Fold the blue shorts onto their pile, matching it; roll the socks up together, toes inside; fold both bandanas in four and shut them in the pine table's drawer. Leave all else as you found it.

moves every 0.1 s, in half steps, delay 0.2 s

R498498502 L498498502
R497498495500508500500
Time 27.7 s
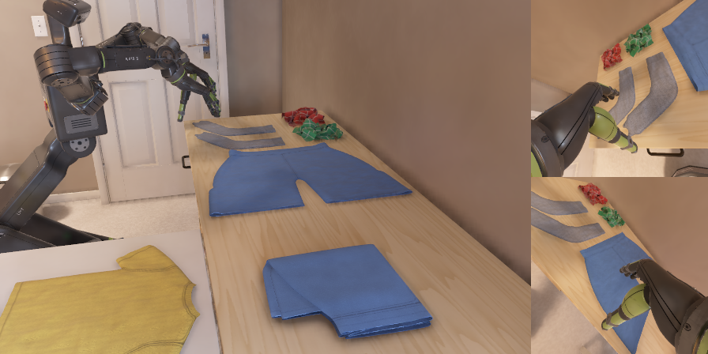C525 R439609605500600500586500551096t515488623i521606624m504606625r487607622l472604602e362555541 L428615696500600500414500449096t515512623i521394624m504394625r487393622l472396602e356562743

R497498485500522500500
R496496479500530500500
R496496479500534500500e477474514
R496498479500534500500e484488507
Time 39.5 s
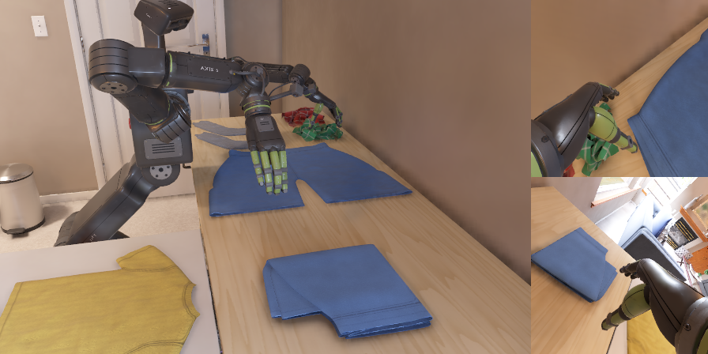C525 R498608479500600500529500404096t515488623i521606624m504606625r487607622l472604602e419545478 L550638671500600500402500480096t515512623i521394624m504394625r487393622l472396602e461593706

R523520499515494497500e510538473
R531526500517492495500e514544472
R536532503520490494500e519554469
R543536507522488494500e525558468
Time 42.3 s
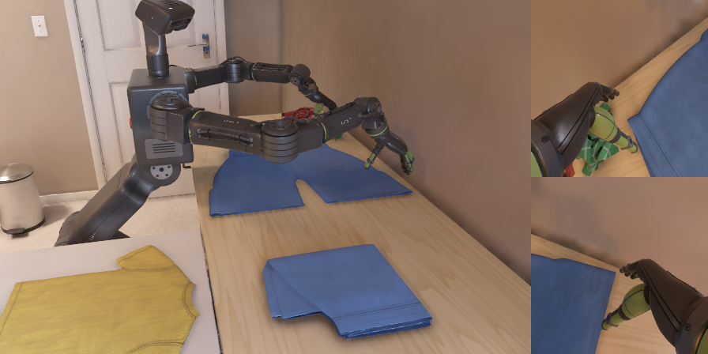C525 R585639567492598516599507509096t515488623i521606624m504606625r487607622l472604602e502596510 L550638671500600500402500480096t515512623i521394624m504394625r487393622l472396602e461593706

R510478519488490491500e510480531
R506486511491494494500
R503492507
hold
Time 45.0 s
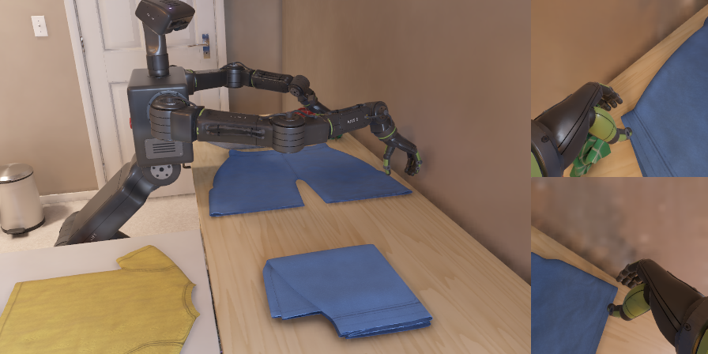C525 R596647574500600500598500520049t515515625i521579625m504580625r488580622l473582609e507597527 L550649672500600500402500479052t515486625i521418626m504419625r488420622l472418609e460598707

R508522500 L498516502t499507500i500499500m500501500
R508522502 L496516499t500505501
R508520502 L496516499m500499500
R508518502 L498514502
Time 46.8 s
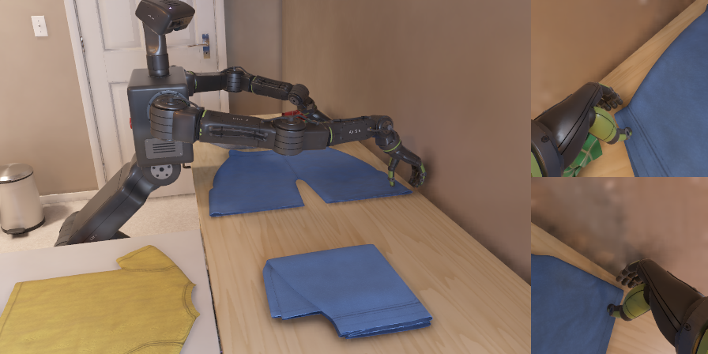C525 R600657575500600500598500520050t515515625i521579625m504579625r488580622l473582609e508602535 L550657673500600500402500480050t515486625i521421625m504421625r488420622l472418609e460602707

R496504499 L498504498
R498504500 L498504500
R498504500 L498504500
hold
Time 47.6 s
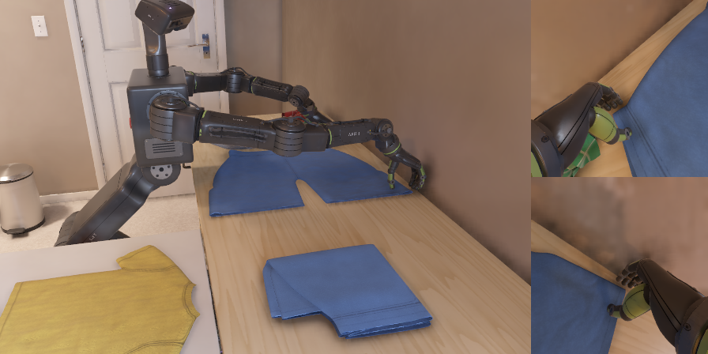C525 R600659575500600500598500520050t515515625i521579625m504579625r488580622l473582609e508604536 L550658672500600500402500480050t515486624i521421625m504421625r488420622l472418609e460603706

L498506502
hold
hold
hold
R498500500
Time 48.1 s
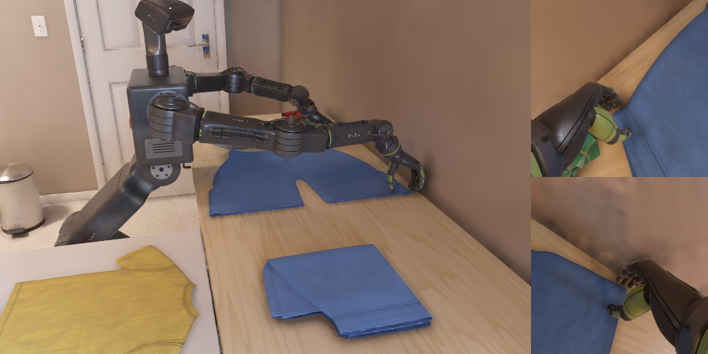C525 R600660575500600500598500520050t515515625i521579625m504579625r488580622l473582609e507604536 L550658672500600500402500480050t515486624i521421625m504421625r488420622l472418609e460603706

R498502500 L496504499
R496504499
R496504499 Lt501499500
R498504500
R498504500 Lt501499500
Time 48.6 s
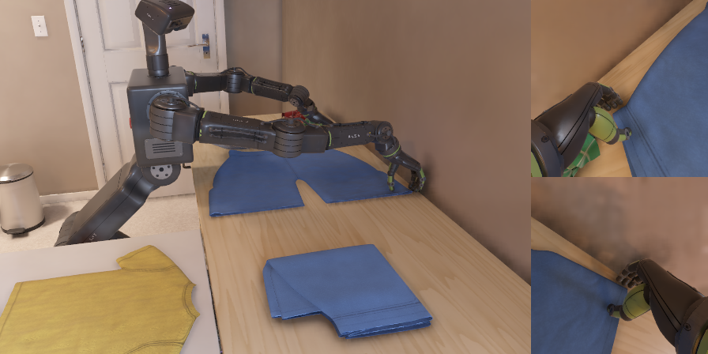C525 R600661575500600500598500520050t515515624i521579625m504579625r488580622l473582609e507604536 L550658672500600500402500480050t515486624i521421625m504421625r488420622l472418609e460603706

hold
R496506499
Rt500499500
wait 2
Rt500505500i500495500m500495500r500495500l500494500 Lt500495500i500505500m500505500r500505500l500505500
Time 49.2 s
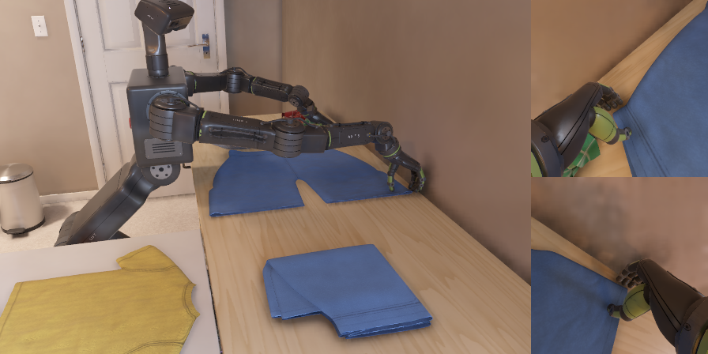C525 R600661575500600500598500520049t515515624i521579625m504579625r488580622l473582609e507605537 L550658672500600500402500480050t515486624i521421625m504421625r488420622l472418609e460603706

R494504499 L494504499
R492504498i500495500m500495500r500495500l500495500 L492504498i500505500m500505500r500505500l500505500
R493506496t501504500i500495500m500495500r500495500l500495500 L492504500t501495500i500505500m500505500r500505500l500505500
R493506496t500504500i500495500m500495500r500495500l500495500 L494506501t501496500i500505500m500505500r500505500l500505500
R492506498t500504500i500495500m500495500r500495500l500495500 L494506501t501501500i500505500m500505500r500505500l500505500
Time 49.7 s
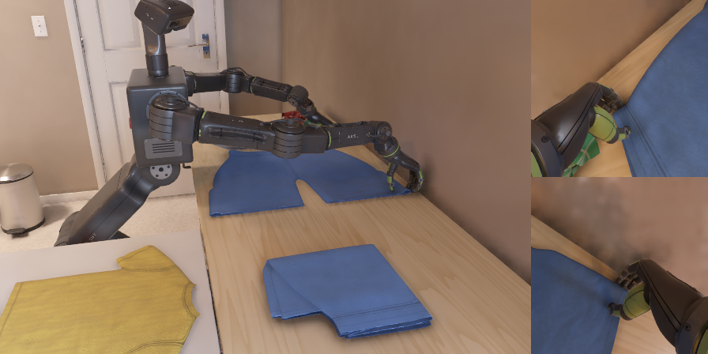C525 R599661575500600500598500520041t515518624i521574625m504574625r488575622l473576609e507605536 L549658672500600500402500480041t514483624i521426625m504426625r488425622l472423609e460603707

R492506498t500504500i500495500m500495500r500495500l500495500 L492506498i500505500m500505500r500505500l500505500
R493506496t501504500i500495500m500495500r500495500l500495500 L492506498t500502500i500505500m500505500r500505500l500505500
R493506496t501504500i500495500m500495500r500495500l500495500 L490504498i500505500m500505500r500505500l500505500
R493504496t500504500i500495500m500495500r500495500l500495500 L490504498i500505500m500505500r500505500l500505500
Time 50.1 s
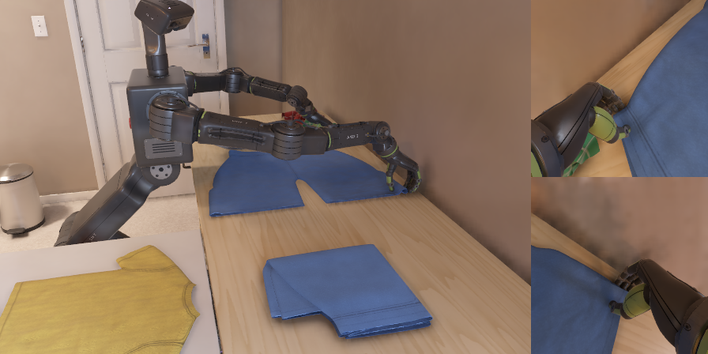C525 R598661574500600500598500520030t514522624i521567625m504567625r488568622l473569609e507605533 L548658672500600500402500480033t515481624i521432625m504432625r488432622l472430609e459603707

R492506498t500504500i500495500m500495500r500495500l500495500 L490506500i500506500m500505500r500505500l500505500
R492506498t500504500i500494500m500495500r500494500l500495500 L490506500i500506500m500505500r500505500l500505500
R491506496t500504500i500494500m500495500r500494500l500495500 L490506500i500506500m500505500r500505500l501505500
R491506496t500504501i500494500m500494500r500494500l500495500 L490506498i500507500m500505500r500505500l501505500
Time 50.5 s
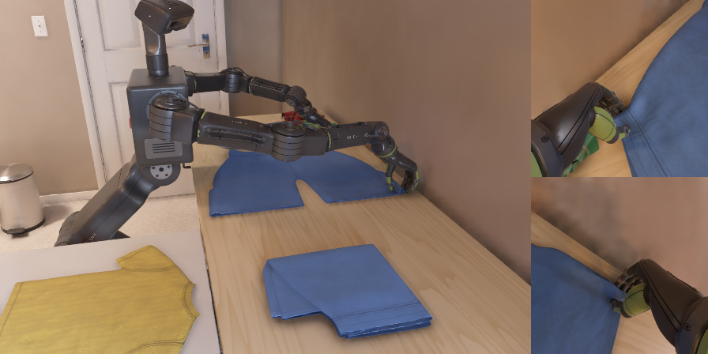C525 R597661574500600500598500520020t515526624i521561626m504561626r488562622l472563609e507605531 L547658672500600500402500480027t515480624i521438626m504438625r488438622l472436609e458603708

R493506496t500504501i500494500m500494500r500494500l500495500 L490506498i500507500m500506500r500505500l500505500
R493506496t500505500i500493499m500494499r500494500l500495500 L490506500i500508499m500506499r500505500l500505500
R491506496t500507500i500492499m500494500r500494500l500495500 L490506500i500508499m500506500r500506500l500505500
R491506496t500507499i500492498m500494499r500494500l500495500 L490506500i500508498m500506500r500506500l500505500
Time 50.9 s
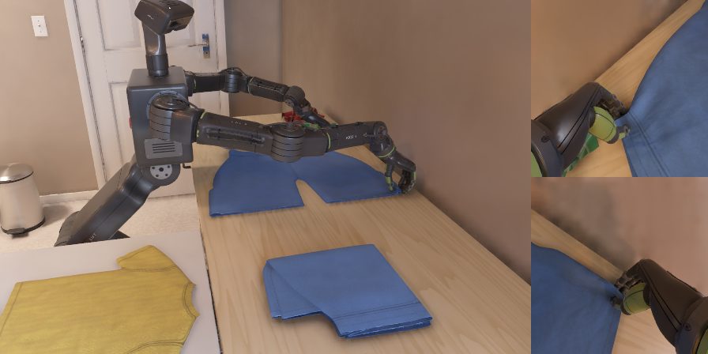C525 R596661574500600500598500520010t515530625i521556626m504555626r488554622l472556609e507605529 L546658671500600500402500480020t515480624i521444627m504445626r488444622l472443609e458603708

R493506496t500507500m500495500l500495500 Lm500505500r500506500l500505500
Rt500504499i500497499m500499499 Lt500491500m500502499l500504500
Rt501517494i499490496m500495497 L494506499t501476496i498510496m500505497
Rt503531487i497482492m501491495 Lt503463489i497517492m501509495
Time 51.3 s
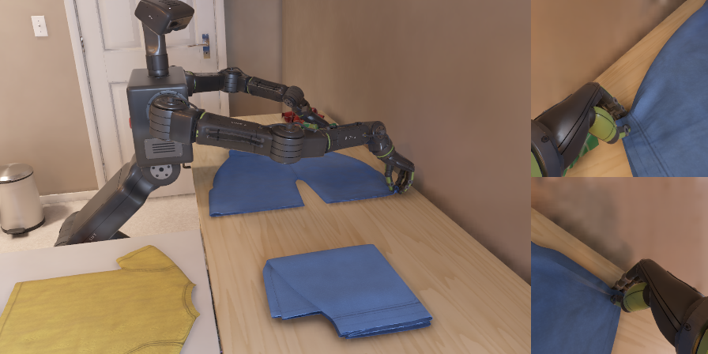C525 R595661574500600500598500520002t515534625i522552626m504550626r488548622l472550609e506605528 L545658671500600500402500480014t515480624i521452625m504451626r487451622l472449609e457603709

Rt505539480i497477489m501488494 Lt504462485i497519490m501512494
hold
Lt504468485
Lt504468485
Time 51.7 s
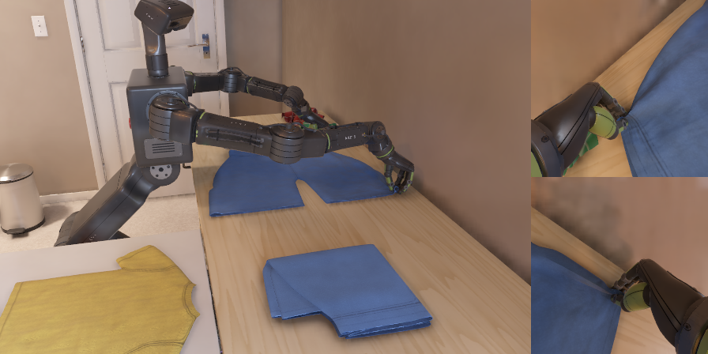C525 R595661574500600500598500520000t516536625i522551626m506550626r488547622l472549609e506605527 L545658671500600500402500480000t515468623i521454624m505454624r488453622l472451609e457603709

Ri498477489 Lt504468485
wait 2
R487488495498500500500 L496500501
R477470493 L494494501
R473456492 L492488500
R473452494 L490484500
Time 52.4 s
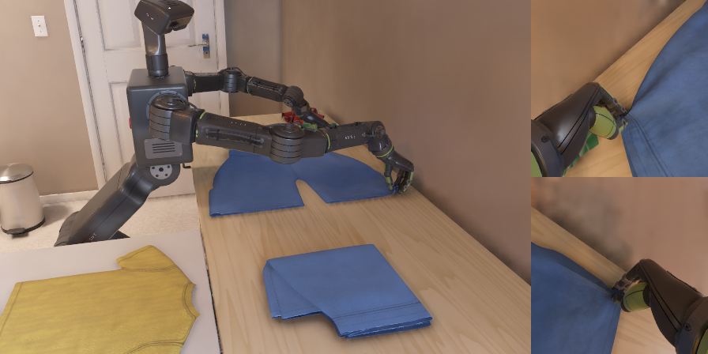C525 R594660574500600500598500520000t516536625i521551626m507550626r488547622l472549609e506605526 L545658671500600500402500480000t516467623i522454624m505454625r488453622l472451609e457603709

R473452494 L490482500
R471456494 L494482501
R471456494 L494482499t504468486
R471458494 L494482499
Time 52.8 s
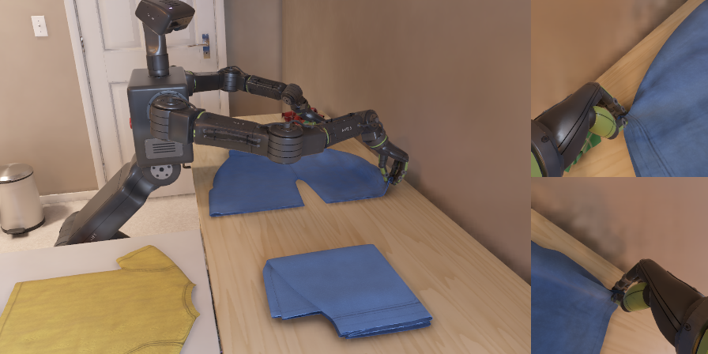C525 R589652572500600500598500520000t516536625i521551626m507550626r488547622l472549609e505601518 L544656671500600500402500480000t516466623i522453624m505454624r488453622l472451609e456602710

R469458493 L492482498
R469458493 L492484498
R468458495 L492484498
R468458495498498502500e493476482 L492486498
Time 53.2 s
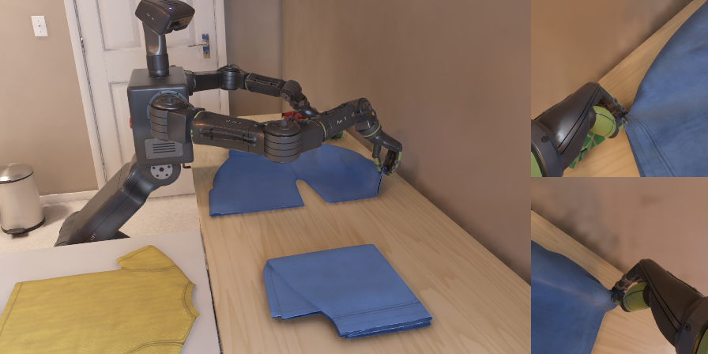C525 R583643571500600500598500520000t516536625i521551626m507550626r488547622l472549609e503598512 L543653671500600500402500480000t516465623i522452625m505454625r488453622l472451609e455601711

R467458493 L492486498
R465460493500500500500 L490486498
R465462493 L490484498
R465464493 L490486498
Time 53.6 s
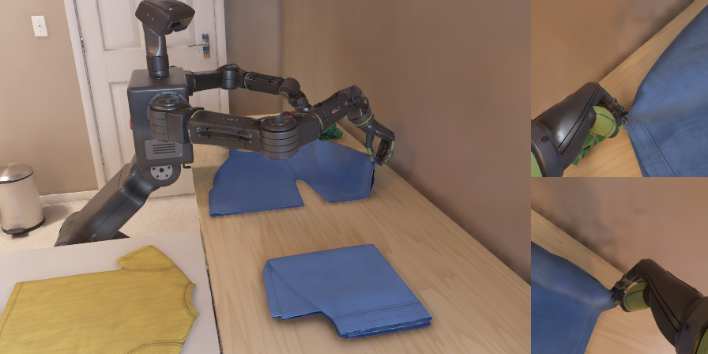C525 R576634570500600499598500521000t516536625i521551626m507550626r488547622l472549609e501593507 L541650671500600500402500480000t516465623i522452625m505454625r488453622l472451609e454600711

R463464492 L492486498t503469485
R462464494 L490486498
R463464492 L490488498
R461466492 L490488498
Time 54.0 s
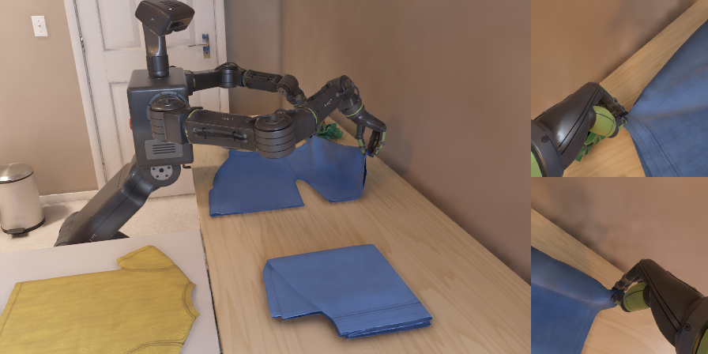C525 R569627568500600499598500520000t516536625i521551626m507550626r488547622l472549609e498591502 L540647670500600500402500480000t516464623i522452625m505454625r488453622l472451609e454599712

R461466492 L490488500
R462468494 L490488500
R477480495 L492492500
R490492498 L496496499
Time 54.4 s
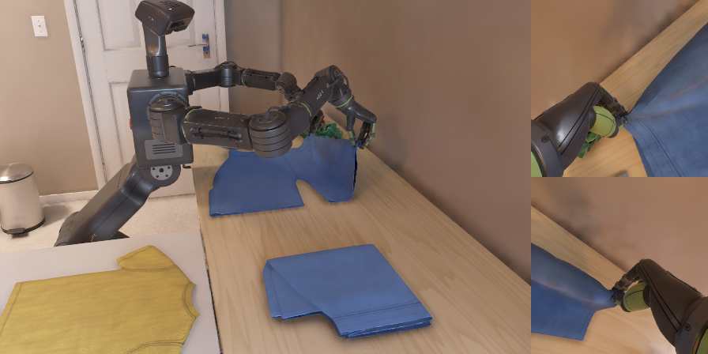C525 R561620567500600500598500520000t516536625i521551626m507550626r488547622l472549609e496588498 L538645670500600500402500480000t516464623i522452625m505454625r488453622l472451609e453598713

hold
hold
hold
hold
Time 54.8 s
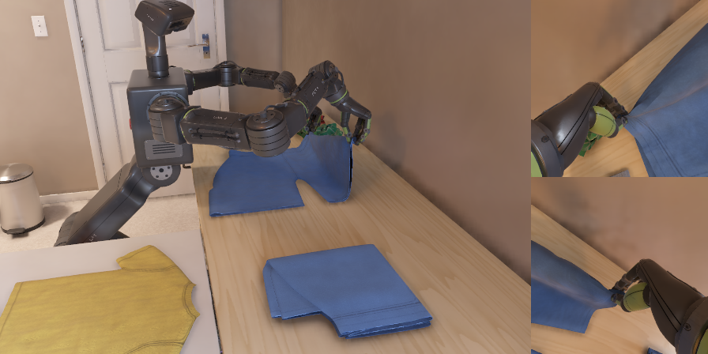C525 R558617566500600500598500520000t516536625i521551626m507550626r488547622l472549609e495587497 L537644670500600500402500480000t516464623i522452625m505454625r488453622l472451609e452598713

L496498499
L496498499e502492498
hold
hold
hold
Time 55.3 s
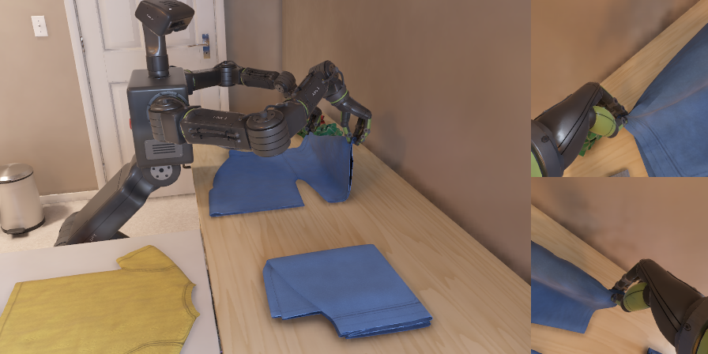C525 R558617566500600500598500520000t516536625i521551626m507550626r488547622l472549609e495587497 L537644670500600500402500480000t516464623i522452625m505454625r488453622l472451609e452598713

hold
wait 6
B496500500
B486500500
B472500500
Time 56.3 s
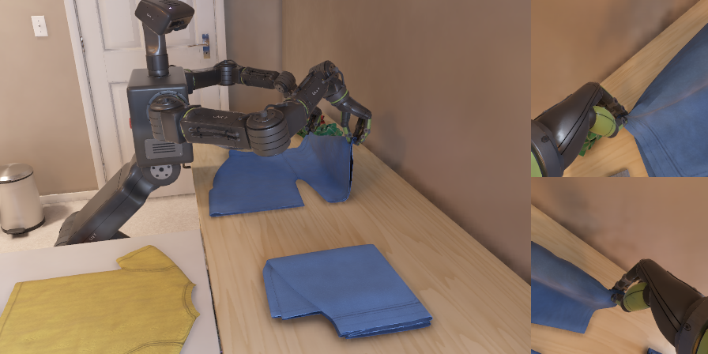C525 R558617566500600500598500520000t516536625i521551626m507550626r488547622l472549609e495587497 L537644670500600500402500480000t515464623i522452625m505454625r488453622l472451609e452597713

B459500501
B450500501
B443500501
B437500501
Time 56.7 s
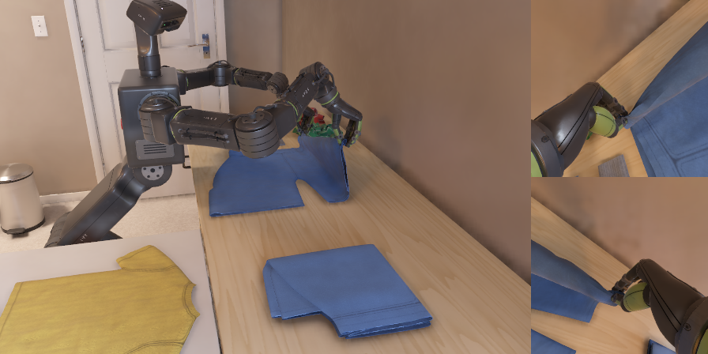C525 R549618564500600499598500520000t516536625i521551626m507550626r488547622l472549609e484587494 L527645668500600500402500480000t515464623i522452625m505454625r488453622l472451609e441597711

B436500501
B437500501
B441500501
B448500501
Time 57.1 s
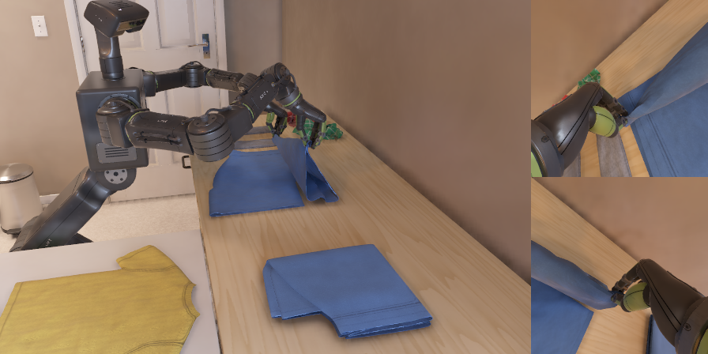C525 R522617559500600500598500521000t516536625i521551626m507550626r488547622l472549609e459587489 L501644663500600500402500480000t515464623i522452625m505454625r488453622l472451609e416597706

B458500500
B468500500
B481500500
hold
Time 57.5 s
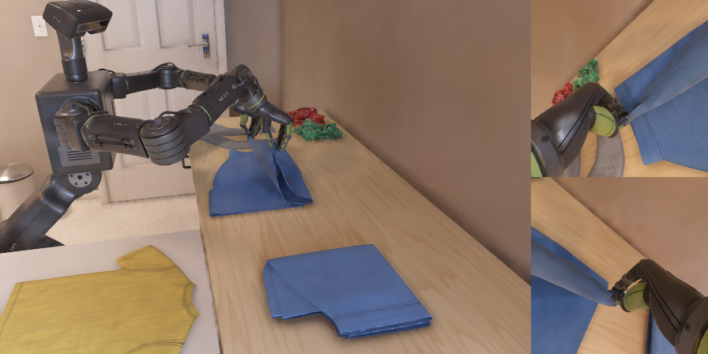C525 R498617554500600500598500521000t516536625i521551626m507550626r488547622l472549609e434587484 L476644658500600500402500479000t515464623i522452625m505454625r488453622l472451609e391597700

hold
hold
hold
hold
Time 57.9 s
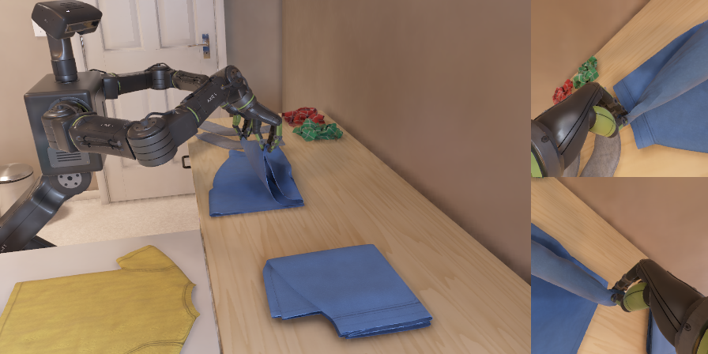C525 R496618554500600500598500521000t516536625i521551626m507550626r488547622l472549609e433587484 L474645657500600500402500479000t515464623i522452625m505454625r488453622l472451609e389597700

hold
hold
hold
hold
